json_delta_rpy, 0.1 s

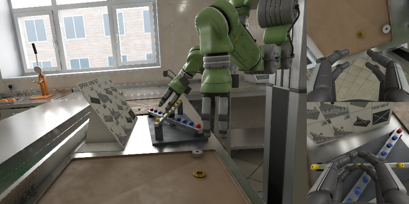R 518 133 123, 57 -19 -80, -33 -95 -1, 0, tips 18 -6 147, 18 6 147, -18 11 146, -18 -8 146. L 400 529 148, 0 0 -100, -37 -93 0, 41, tips 19 28 146, 18 -29 146, -18 -29 146, -18 29 146. Base. Camera 537 1016 327, 3 -98 -20, -100 -2 -7

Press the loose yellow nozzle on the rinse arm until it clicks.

{"right": {"position": {"x": 0.1, "y": -0.2, "z": -1.9}}}
